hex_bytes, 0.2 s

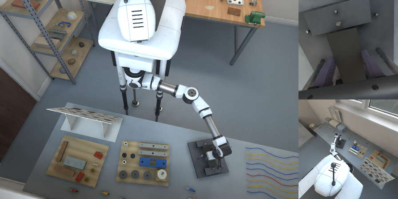R 443 1217 242, 1 100 1, -98 1 -18, 53. Base. Camera 1284, 3 87 49, 100 -3 0

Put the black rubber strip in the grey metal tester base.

8087F283B7E28567FF9BC800800800
